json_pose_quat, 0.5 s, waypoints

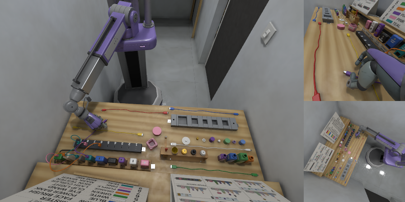R 637 -179 23, -29 26 -92, 78 62 -7, 11, tips 17 27 104, 17 70 105, 6 36 86, -9 31 79, -18 32 70. Base. Camera 1076 106 891, -55 4 -83, 9 100 -2
{"arm": {"position": [0.637, -0.179, 0.023], "rotation": [0.191, -0.431, -0.880, -0.052], "gripper": 0.011, "thumb": [0.017, 0.027, 0.104], "index": [0.017, 0.070, 0.105], "middle": [0.006, 0.036, 0.086], "ring": [-0.009, 0.031, 0.079], "little": [-0.018, 0.032, 0.070]}, "base": [0.000, 0.000, 0.000]}

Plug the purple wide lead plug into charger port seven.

{"arm": {"position": [0.636, -0.179, 0.020], "rotation": [0.182, -0.433, -0.879, -0.088], "gripper": 0.010, "thumb": [0.017, 0.026, 0.104], "index": [0.017, 0.069, 0.105], "middle": [0.007, 0.036, 0.086], "ring": [-0.009, 0.031, 0.078]}}
